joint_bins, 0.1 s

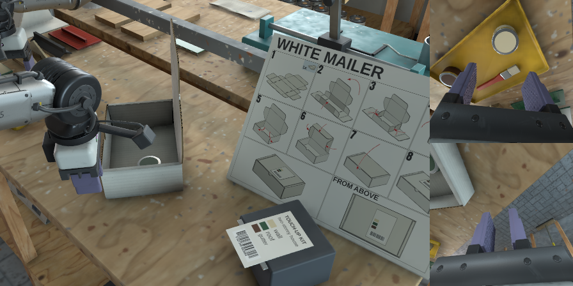R joints 54 58 -87 115 64 -70 44, 391 -262 133, -2 8 -100, 27 -96 -8, 24. L joints 27 31 -112 140 15 -102 38, 64 97 102, 0 0 -100, -96 -27 0, 70. Torso joints 543. Base. Camera 660 -738 604, -11 78 -62, 99 13 0

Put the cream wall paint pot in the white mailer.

128 128 128 128 128 128 128 66 127 124 129 119 129 133 127 191 128 128 128 128
